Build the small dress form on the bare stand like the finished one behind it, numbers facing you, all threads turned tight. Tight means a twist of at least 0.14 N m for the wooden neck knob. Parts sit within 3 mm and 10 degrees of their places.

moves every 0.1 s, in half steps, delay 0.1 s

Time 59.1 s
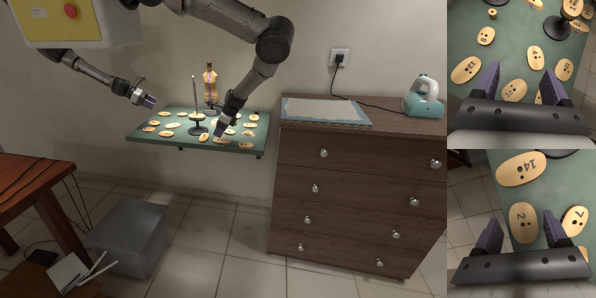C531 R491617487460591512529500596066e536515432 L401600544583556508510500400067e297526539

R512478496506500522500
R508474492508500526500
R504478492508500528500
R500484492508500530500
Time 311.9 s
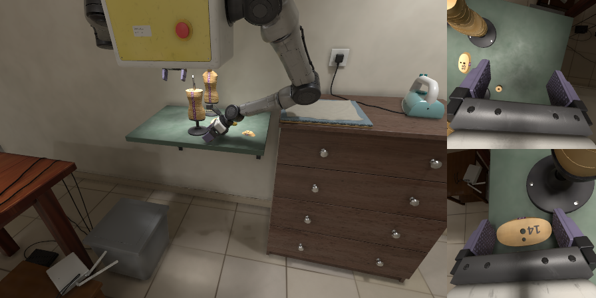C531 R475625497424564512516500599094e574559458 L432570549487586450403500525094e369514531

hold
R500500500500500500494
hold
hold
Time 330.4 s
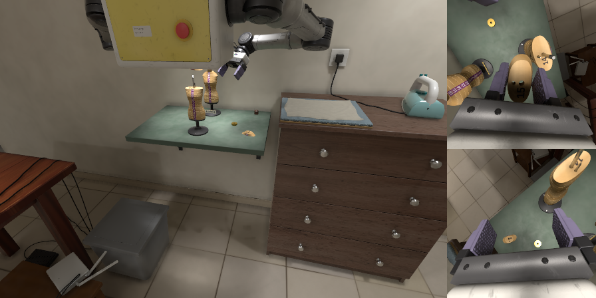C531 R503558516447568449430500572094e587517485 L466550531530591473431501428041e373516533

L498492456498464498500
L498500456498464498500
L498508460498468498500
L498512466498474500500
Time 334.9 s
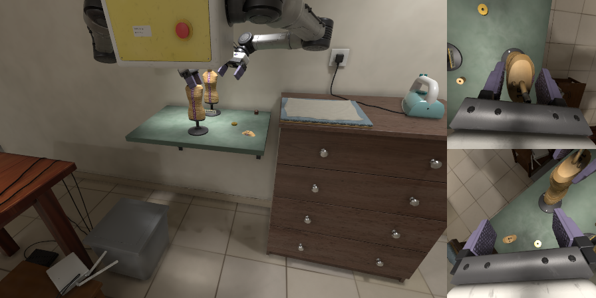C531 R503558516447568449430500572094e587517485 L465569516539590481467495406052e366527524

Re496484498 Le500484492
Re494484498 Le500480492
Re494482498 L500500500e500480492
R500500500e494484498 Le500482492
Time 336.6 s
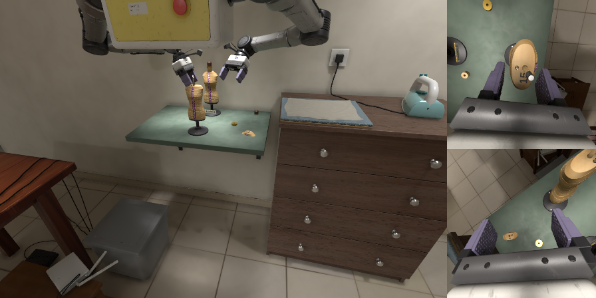C531 R505563514454570445423500564088e584511485 L458566520541590484466499406052e360517519

R524548484506466496494 L436496570500502496500
R522546484506466496494 L442504578498502496500
R522542486508466496494 L448508582500502496500
R520538488508466496494 L456512576500502496500
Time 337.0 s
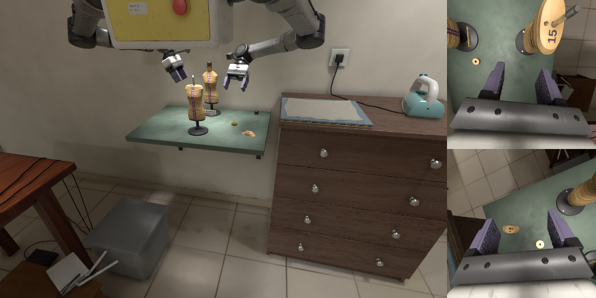C531 R510574510471573439410500543076e581514486 L444566535543589483465500406052e350510515

R518536490508466496494 L466512564
R518532492508464498494e484498512 L474510550500500498500
R520530492508464498494 L482506534500500498500
R518528494508466498494 L490504520
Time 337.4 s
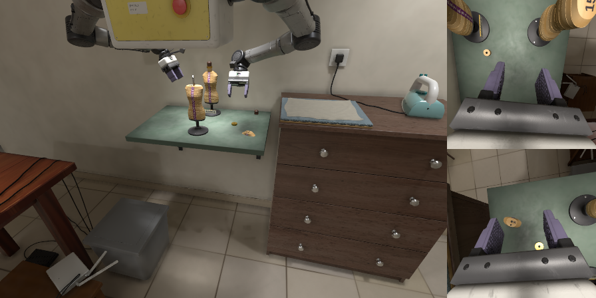C531 R514581508489577438402500517064e578515488 L438568548545587483464500407052e349508515

R518528494508466500494
R518528492508466500494 L500500502500500500500
R516528494508466500494
R516530494508464500500
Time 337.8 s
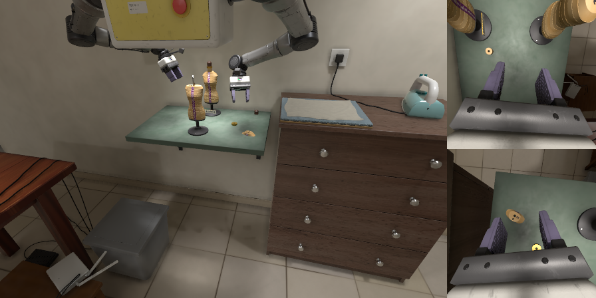C531 R518588507505581442400500492052e575515489 L437568550546587483464500407052e349508515

R516528494508466502500
R518530494506466502500
R518530494506466502500
R516532494508466502500e496498504
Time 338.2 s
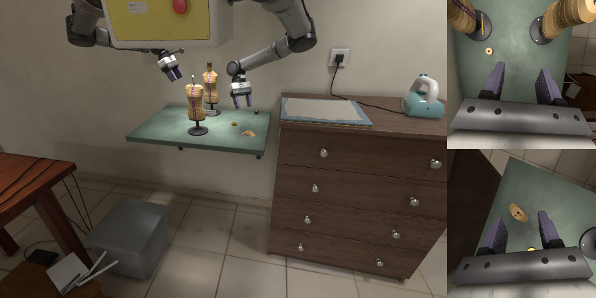C531 R522594505519584449406500466052e574517490 L437568550546587483464500407052e349508515

R516534494508466504500
R518534496506464504500
R518538494506464504500
R516540494506466504500
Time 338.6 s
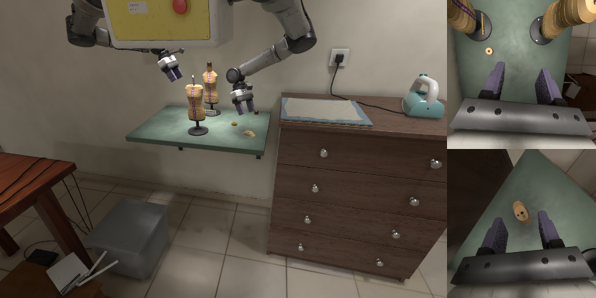C531 R525602504528587460418500442052e573517490 L437568550545587483464500407052e349508515

R516540494506468506500
R514538496506470506500
R512534496504474504500
R508528496504480502500
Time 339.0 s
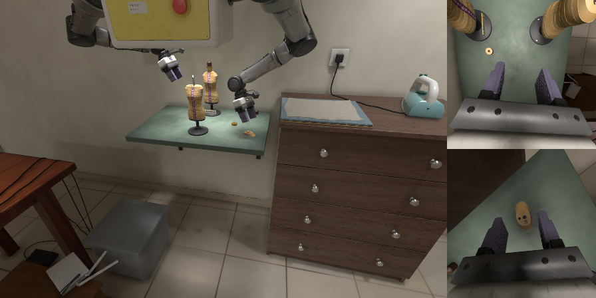C531 R529610503533590471434500425052e573520488 L437568550545587483464500407052e349508515

R504520498502486502500
R502510500502492502500
R500504502
hold
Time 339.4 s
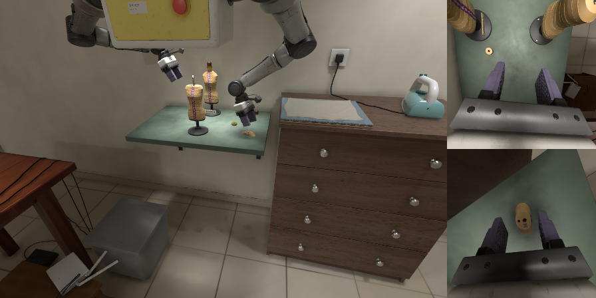C531 R529614503534591476442500419052e572521488 L437568550545587483464500407052e349508515

hold
R506520498
R510542496500500500497
R506552494
R502550498e478524498
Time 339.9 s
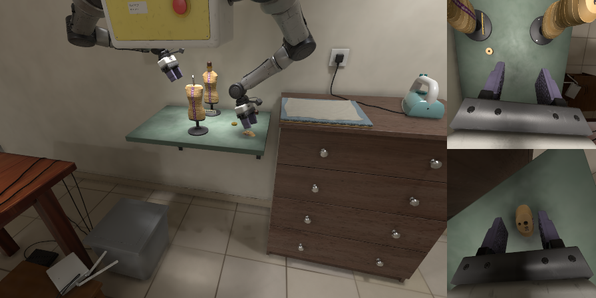C531 R531619502534591476442500419052e571524487 L437568550545587483464500407052e349508515

R500538500
R500524502500500500497
R500512500
hold
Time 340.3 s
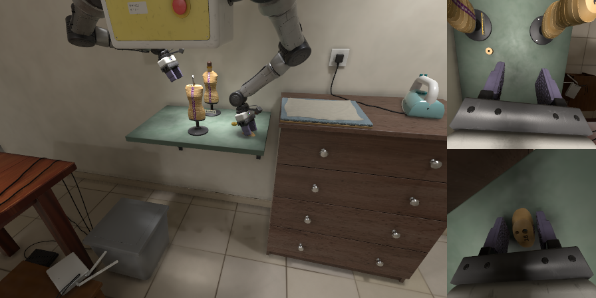C531 R531627502534591475442500419046e567528486 L437568550545587483464500407052e349509515

R500502500500500500497
hold
R500502500500500500497
hold
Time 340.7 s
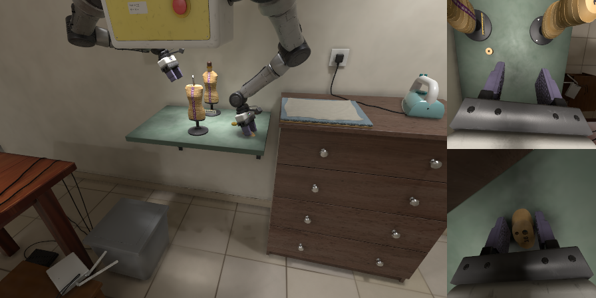C531 R531627502534591475442500419043e567529486 L437568550545587483464500407052e349509515

R500502498500500500497
hold
R500502498500500500497
hold
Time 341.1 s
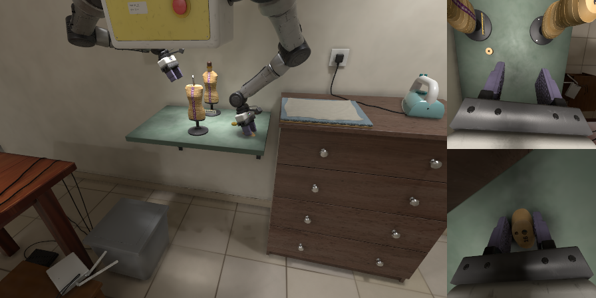C531 R531627502534591475442500419038e567529486 L437568550545587483464500407052e349509515

hold
hold
R490478502502498502500
R478454508502494502500
R460434520504492506500
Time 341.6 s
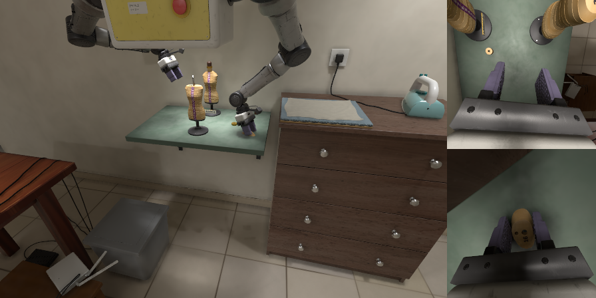C531 R530626502534591476442500418036e568528486 L437568550545587483464500407052e349509515

R442424526506490508500
R436416526506486510500e492456532
R438412524504484508500
R444406520502482506500
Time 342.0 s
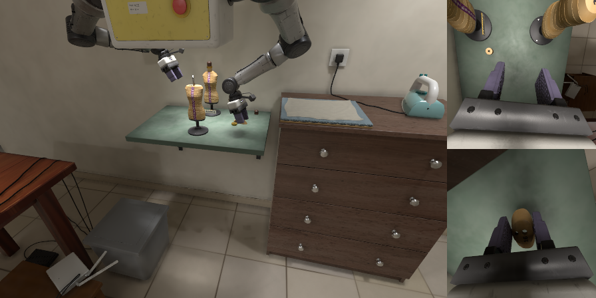C531 R519610507530594482449500414036e568520492 L437568550545587483464500407052e349508515

R452404514502480506500
R456400508500480504500
R458400506500480502497e484444532
R456400504500480500500e478444532
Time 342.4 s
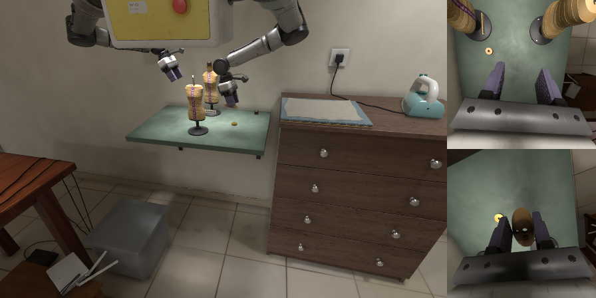C531 R508588510529595488462500408035e566509498 L437568550546587483464500407052e349508515

R456400502500482498500e474446530
R452402502498486498500e466446530
R448404502498488496500
R438412502498492494500
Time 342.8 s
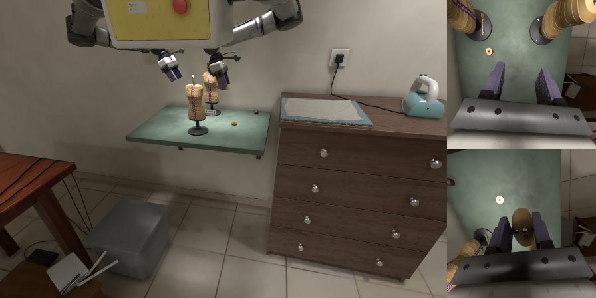C531 R498566511530595492475500403035e561497505 L437568550546587483464500407052e349508515

R428422502498498492500
R414444506496504490500e400456533
R408468511496508488500e386456529 Le500496502
R414494518498506490500e396484517
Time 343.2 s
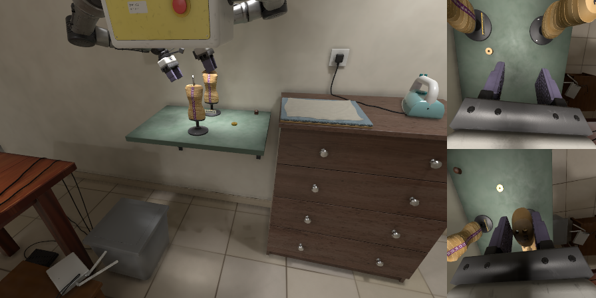C531 R483550512536593491477500403035e545487512 L437569550545587483464500407052e349509515

R430510518500504494500e422510506
R454518514e446514502
R472516512
R488512506
